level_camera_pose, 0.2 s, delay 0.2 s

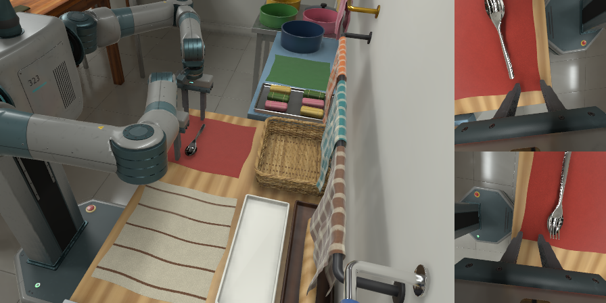R -163 775 846, 0 100 0, 97 0 -25, 40. L -99 775 1067, -1 100 -1, -97 -1 25, 51. Base. Camera 1616, 2 67 75, 100 -3 0
R459694462500600500597500475040 L475694517499600499403499525051 B500500500

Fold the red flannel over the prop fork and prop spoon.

R462694460500600500597500475064 L478694516499600499403499525064
